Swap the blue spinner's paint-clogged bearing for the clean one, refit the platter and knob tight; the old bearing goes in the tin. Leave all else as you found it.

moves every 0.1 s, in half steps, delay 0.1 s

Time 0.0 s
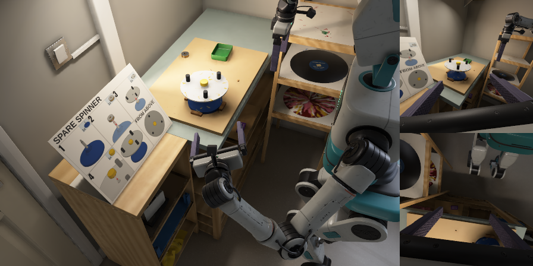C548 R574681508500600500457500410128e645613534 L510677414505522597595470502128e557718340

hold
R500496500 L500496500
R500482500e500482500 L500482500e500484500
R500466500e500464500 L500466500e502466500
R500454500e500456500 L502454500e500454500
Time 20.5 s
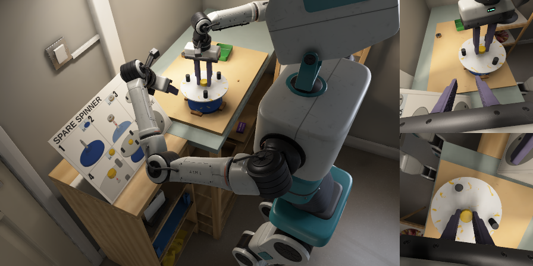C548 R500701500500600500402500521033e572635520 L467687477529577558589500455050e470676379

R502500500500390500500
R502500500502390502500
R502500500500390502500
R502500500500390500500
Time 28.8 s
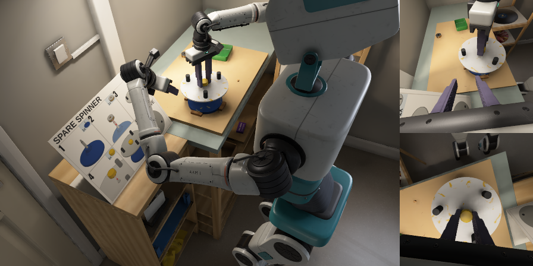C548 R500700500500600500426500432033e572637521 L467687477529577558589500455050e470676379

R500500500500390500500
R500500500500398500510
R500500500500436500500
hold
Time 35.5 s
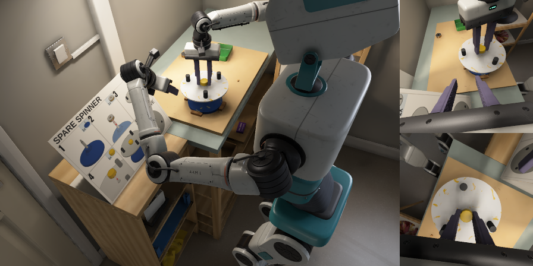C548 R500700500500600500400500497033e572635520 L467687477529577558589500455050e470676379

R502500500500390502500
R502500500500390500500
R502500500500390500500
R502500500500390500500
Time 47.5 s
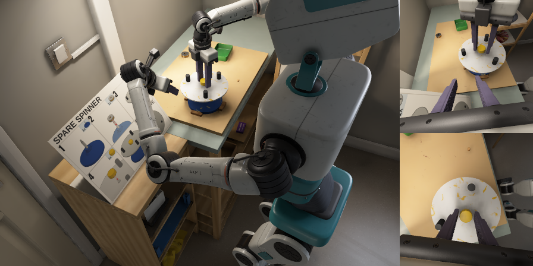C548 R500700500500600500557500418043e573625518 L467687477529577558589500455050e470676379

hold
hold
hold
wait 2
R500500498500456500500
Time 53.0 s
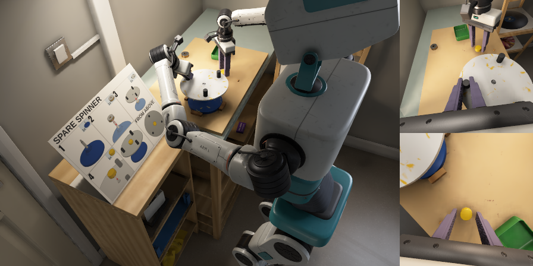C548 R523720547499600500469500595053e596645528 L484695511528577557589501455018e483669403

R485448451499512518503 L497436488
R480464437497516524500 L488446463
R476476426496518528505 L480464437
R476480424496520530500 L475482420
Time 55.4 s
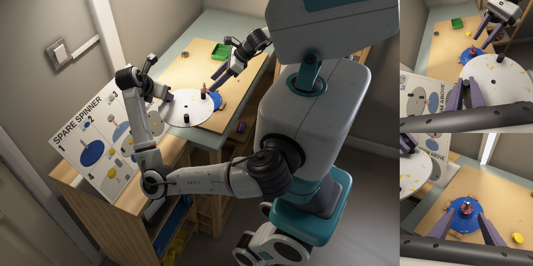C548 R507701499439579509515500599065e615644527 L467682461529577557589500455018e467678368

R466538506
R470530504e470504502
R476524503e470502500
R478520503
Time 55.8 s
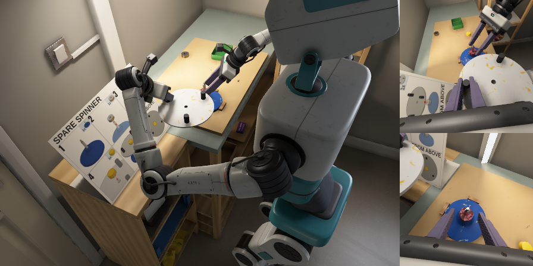C548 R500708500439579509515500599062e608646528 L467682461529577557589500455018e467678368

R488512503500500500497
hold
L502498498
R500500500502500502466
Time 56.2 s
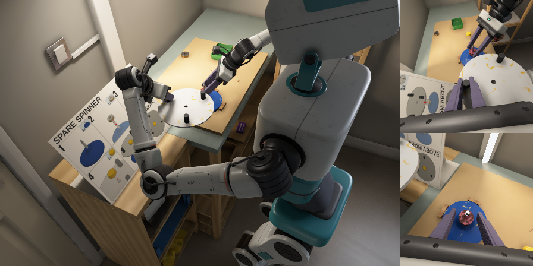C548 R498710500439579509515500599059e605647528 L467682461529577557589500455018e467678368

R500500500
R502500500500500500500
hold
hold
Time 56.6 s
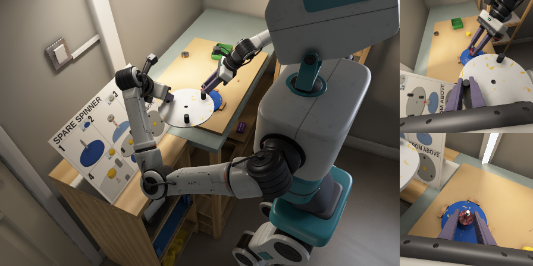C548 R498710500439578509515500599039e605647528 L467682461529577557589500455018e467678368

hold
R500484500
R500466500
R500452498
R500446498
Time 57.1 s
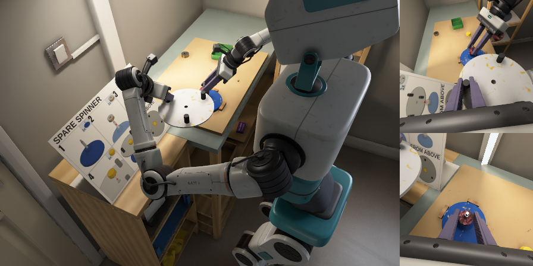C548 R498707500439579509515500599039e605646528 L467682461529577557589500455018e467678368

R500444498
R502448504500502500500
R510458533500508500500e516480497
R516470567500516500500
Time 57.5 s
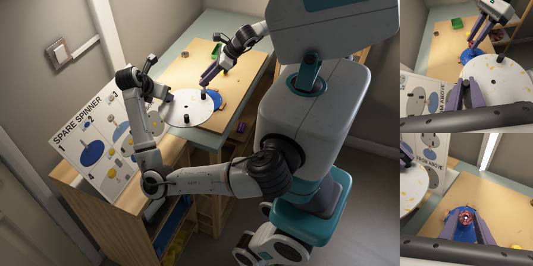C548 R498696501439579509515500599039e606642528 L467682461529577557589500455018e467678368

R523488591500522500500
R526502602500524500500
R528506608500526500500
R528506608502526500500
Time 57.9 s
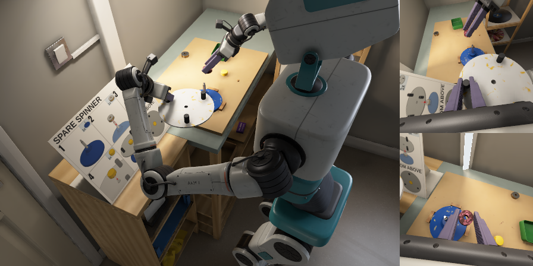C548 R502692518441579518529500596039e614642527 L467682461529577557589500455018e467678368

R530508608502526500500
R530508608500526500500e522500495
R528506606500526500500
R528506606502528500500
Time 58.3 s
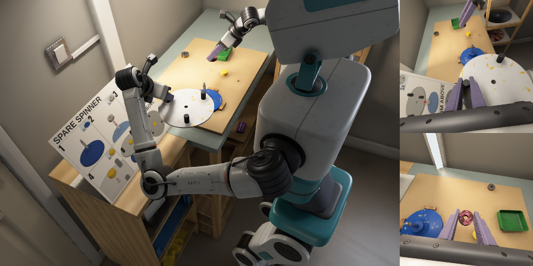C548 R509694542446579529547500588039e620643527 L467682461529577557589500455018e467678368

R530508606502528500500
R530508606502526500500
R530516604502524500500
R528526600502522502500
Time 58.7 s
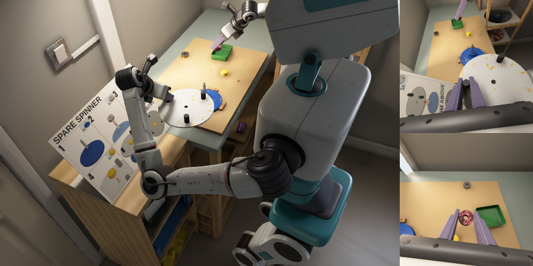C548 R515696566453579539564500577039e621644526 L467682461529577557589500455018e467678368

R525546592500516500500e490506501
R521558579500510500500e484506503
R515556557502506500500
R510546535
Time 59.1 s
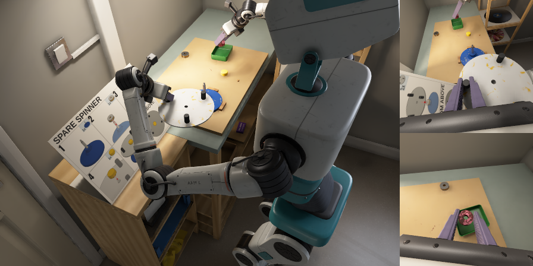C548 R520705586458579545573500568039e618646527 L467682461529577557589500455018e467678368

R505526514
hold
hold
hold
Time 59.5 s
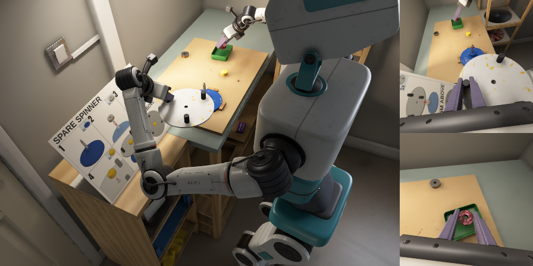C548 R522712591458579546574500567039e617647527 L467682461529577557589500455018e467678368

R500498500
hold
R500508498
R502524496
R502534494
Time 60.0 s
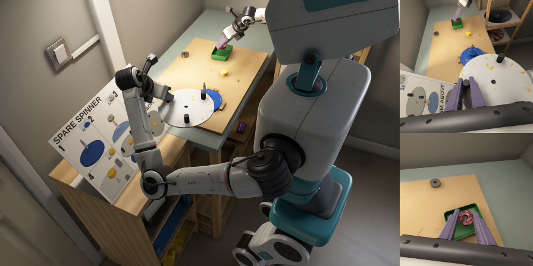C548 R522713590458579546574500567039e617648527 L467682461529577557589500455018e467678368

R502534496
R500530498
R500524500
R500516500500500500510
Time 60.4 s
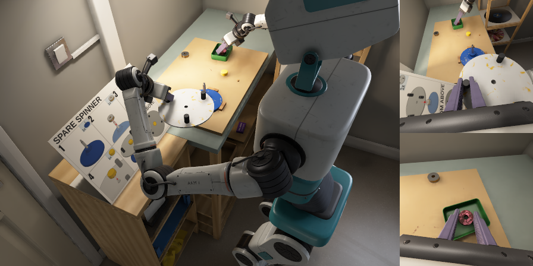C548 R522720590458579546574500567039e616650527 L467682461529577557589500455018e467678368

R500506500
hold
hold
hold
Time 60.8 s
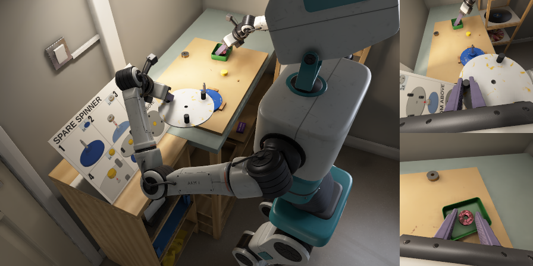C548 R522722590458579546574500567049e616650527 L467682461529577557589500455018e467678368

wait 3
R502486500
R502472500
R500460500
R494458500500500500503
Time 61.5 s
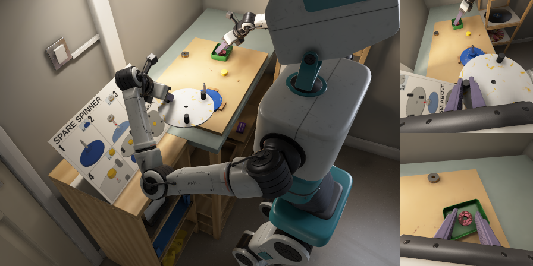C548 R522718590458579546574500567049e617650527 L467682461529577557589500455018e467678368

R474462496500500502500
R446468495502498502506
R424484494504496504500
R412498493506494504505e432498506
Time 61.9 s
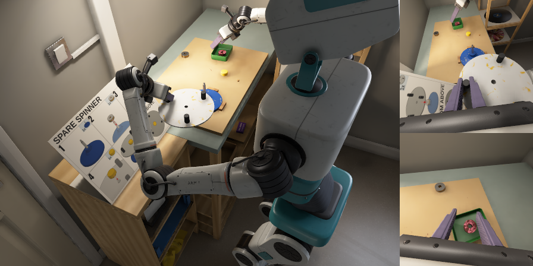C548 R512710589456577546573500569055e610648528 L467682461529577557589500455018e467678368

R408504493506494504500
R406500494506496504504
R408502493506496506500
R414504493506494506500
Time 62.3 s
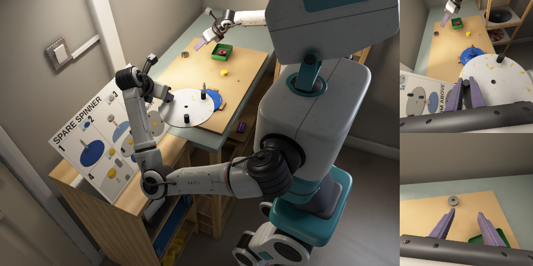C548 R494711588453574547570500571063e597648528 L467682461529577557589500455018e467678368

R432502494
R452500495502498502500
R474498496502498502500
hold
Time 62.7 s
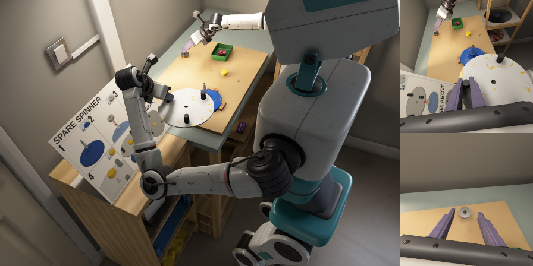C548 R480712586450572547568500573063e583651525 L467682461529577557589500455018e467678368

hold
hold
R491518510
R483538517
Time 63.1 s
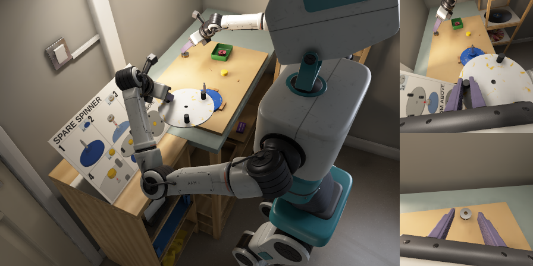C548 R480712587449572547568500573063e583651525 L468682461529577557589500455018e467678368

R481542517
R485534515502500500496
R487528511
R489524509
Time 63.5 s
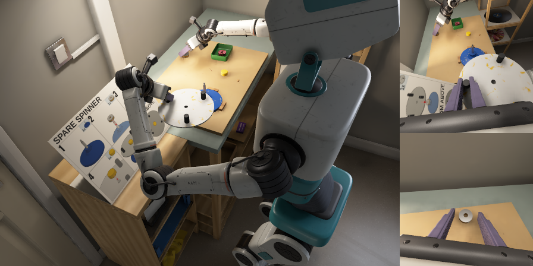C548 R476720590449572547568500573063e575656522 L467682461529577557589500455018e467678368

R494514506
hold
hold
R500500500500500500466
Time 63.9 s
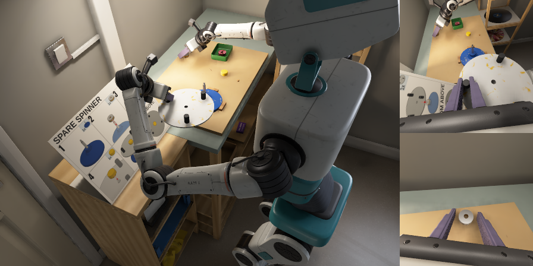C548 R475723591449572548568500573059e572658520 L467682461529577557589500455018e467678368

hold
hold
hold
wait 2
R500470498
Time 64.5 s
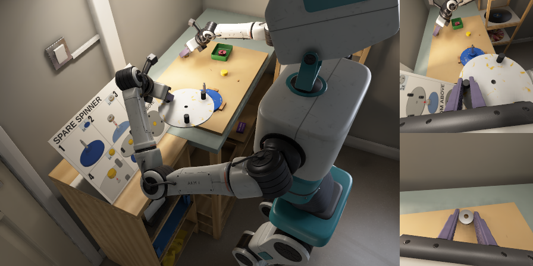C548 R475723591449572548568500573039e572658520 L467682461529577557589500455018e467678368

R502440494
R507416476500496500500
R513412453500490500500
R518430425498484500500e573456526
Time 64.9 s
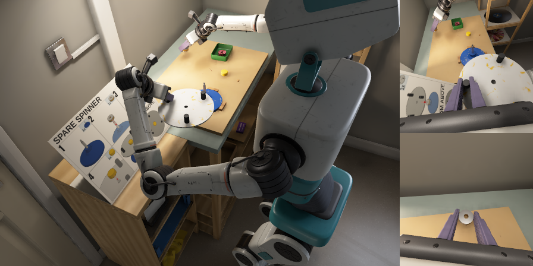C548 R476710588448572547566499575039e576653523 L467682461529577557589500455018e467678368

R524456403498478500500e575468520
R526474391500476500500e573482516
R529482389500476500500e570488510 Le502504504
R527484387498474500500e564488506
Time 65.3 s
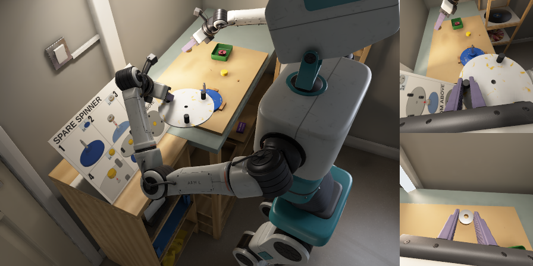C548 R481700567442571539554499584039e592646527 L467682461529577557589500455018e467678367

R529488387498474500500
R529484387498476500500
R529484385498476500500
R527484385498474500500
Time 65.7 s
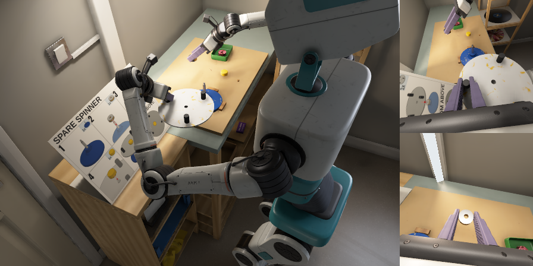C548 R487697543435571527538500592039e604644528 L467682461529577557589500455018e467678368

R527486387500474500500
R529486389500476498500
R528488391498480498500e518490499
R524492405498484500500
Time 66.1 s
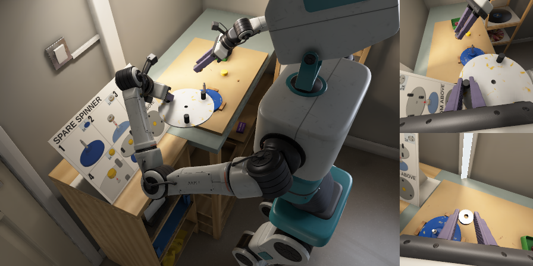C548 R493694519432572515522499598039e611644528 L467682461529577557589500455018e467678368

R521498421500490500500
R518502437
R515504449498498500500
R508502468498498500500
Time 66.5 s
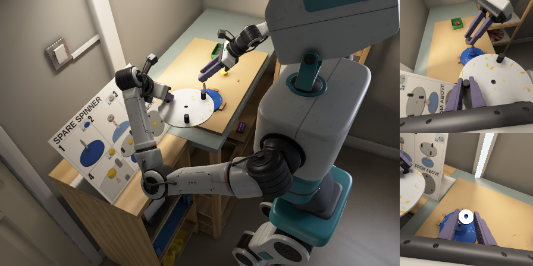C548 R497694503431572511516500599039e612643528 L467682461529577557589500455018e467678368

hold
hold
hold
R500508500
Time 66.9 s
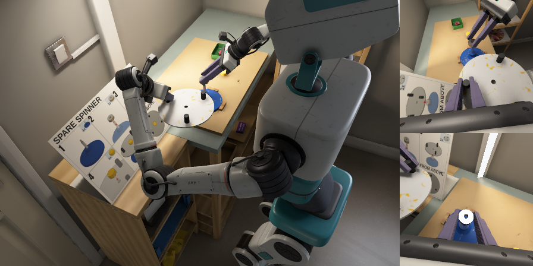C548 R498694500431572510515500599039e611643528 L467682461529577557589500455018e467678368

R502518500
R502526500
R502526500
R500530500
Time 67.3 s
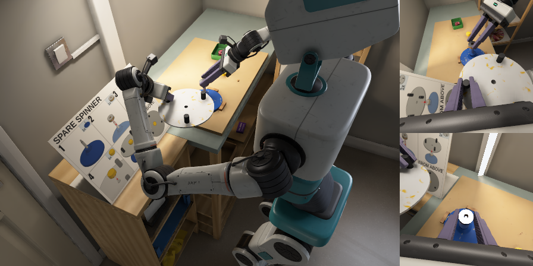C548 R498698500431572510515500599039e611645528 L467682461529577557589500455018e467678368

R500532500
R500538500
R500540500e496508502
R500534500
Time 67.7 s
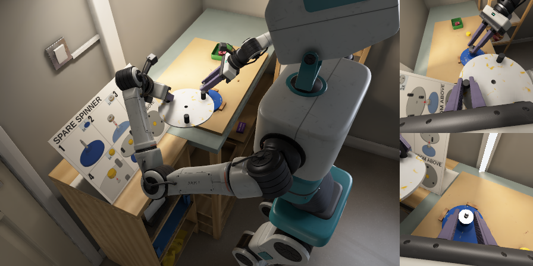C548 R498706500431572510515500599039e610648528 L467682461529577557589500455018e467678368

R502522500
R502510500
hold
hold
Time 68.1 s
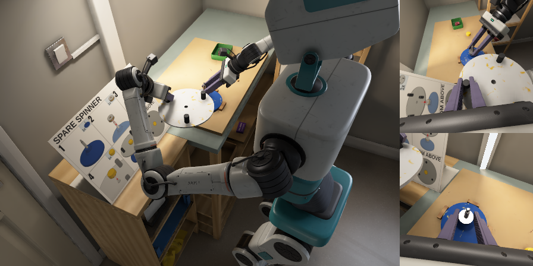C548 R498710500431572510515500599039e610649528 L468682461529577557589500455018e467678368

R500502500500500500519
hold
hold
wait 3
R510488499
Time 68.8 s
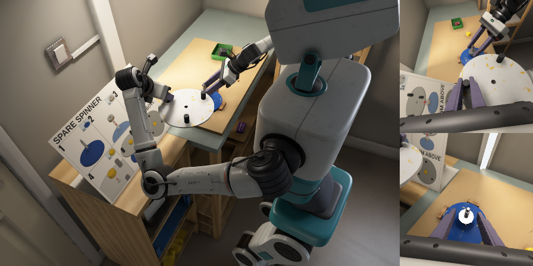C548 R498711500431572510515500599058e610649528 L467682461529577557589500455018e467678368

R528470496
R544462507500498494500 L505496510
R550466529501494482500 L512498533
R543480549500490472500 L521500559
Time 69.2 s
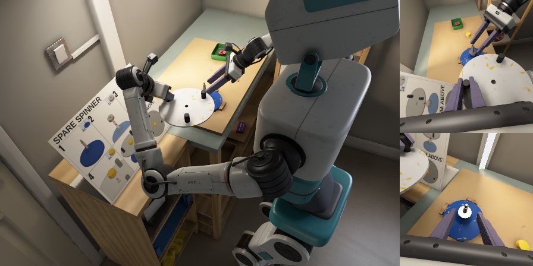C548 R505705501434574510514499599058e616647527 L468682463529577557589500455018e467678369

R531496560500488468500 L527502580
R524506566500488466500 L531502590
R522508567500488464500 L533502594e526480572
R522506565500486464500 L533502594e532478574
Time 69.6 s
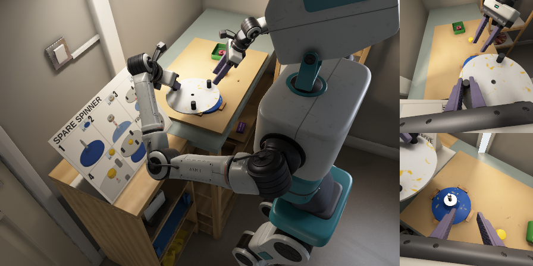C548 R512704515453588505505497600058e618643527 L474683481529577557589500455018e470674381

R524506568500486466500 L533502594
R524506568500488466500e450482503 L529500588
R524506568502488464500e444480501 L528502576
R526510570502488466500 L522504561
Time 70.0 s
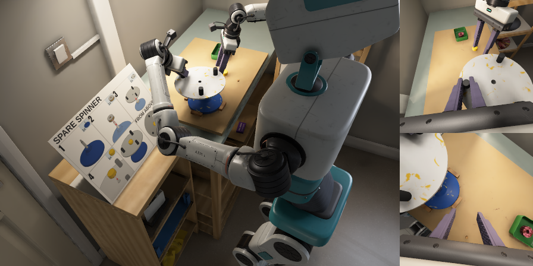C548 R517705530477597500494498600058e609640528 L481684501529577557589500455018e477668396

R528520576502488466500 L517506549
R526530568502490474497 L512500535
R521538551501494486500
R514532531502498494500
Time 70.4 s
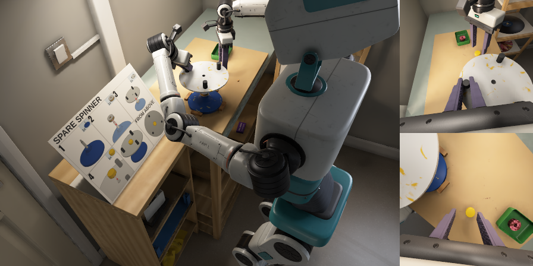C548 R522710544499600499486501599058e597639528 L484686511529577557589500455018e483663405

R507516512 L500496498
hold
hold
hold
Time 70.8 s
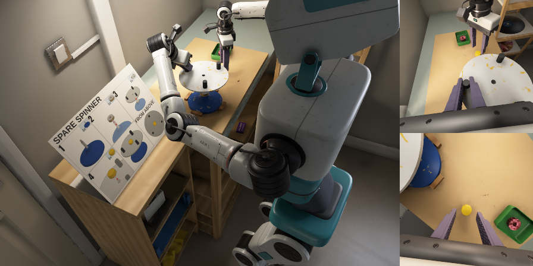C548 R524714547500600500485500599055e596640528 L484686511529577557589500455018e483663405

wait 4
L502496498
hold
hold
hold
L500506496
L500514496
L500520496
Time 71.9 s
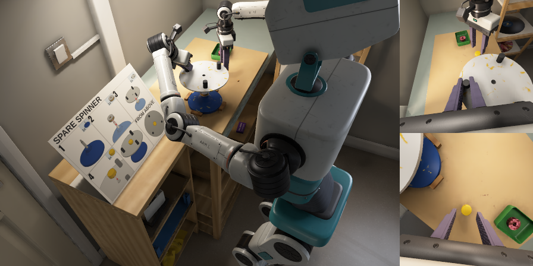C548 R524713547500600500485500599055e596640528 L484686510529577557589500455018e483664405

R500502500500500500496 L500520498
R500514500500492500500 L500522498
R500526498500486500495 L500522498
R502532498500486500500 L500524498
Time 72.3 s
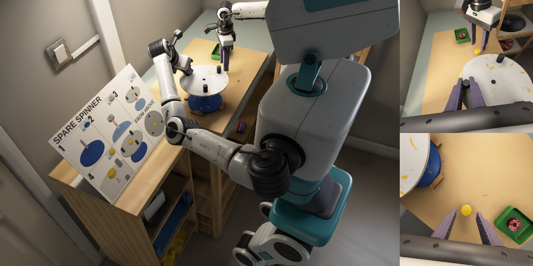C548 R524715547500600500483500599051e596641528 L484692510529577557589500455018e483667404

R502534498500490500500 L502526498
R502536500 L502522498
R500532500 L502516498
R500518500 L500508498
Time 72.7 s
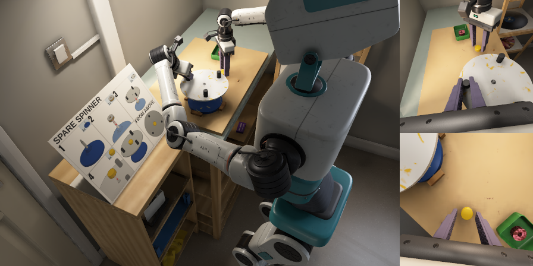C548 R524722547500600500476500597050e596644528 L484698510529577557589500455018e483670403

R500506500 L500500498
R500500500
R500500500500500500468
hold
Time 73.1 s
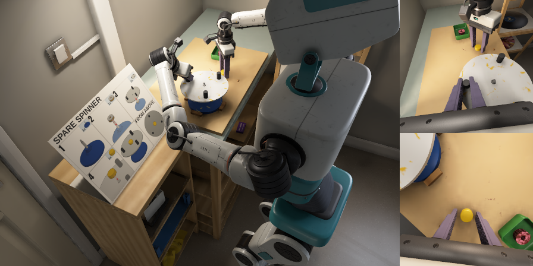C548 R524725547500600500476500597050e595645528 L484699510529577557589500455018e483670403

hold
hold
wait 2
L502500500500500500525
hold
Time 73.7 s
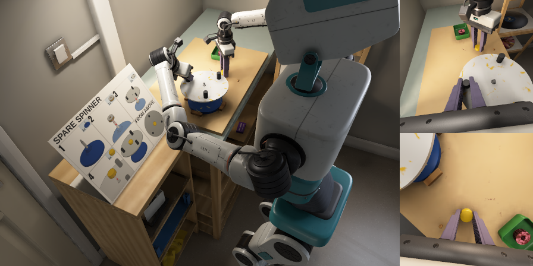C548 R524725547500600500476500597033e595645528 L484699510529577557589500455018e483670403

L502500498500500500500
hold
L498502500
L498502500
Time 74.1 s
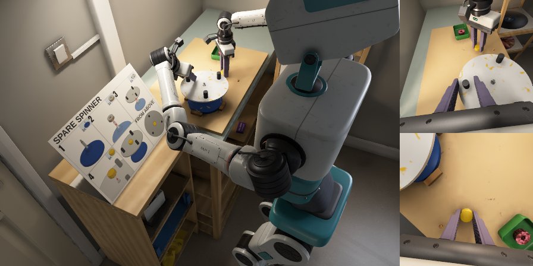C548 R524725547500600500476500597033e595645528 L484699510529577557589500455043e483671402

R500484500 L496496492
R500456500 L488488473
R500426498 L477478455
R500404498e504460496 L468474438500500500503e473516456
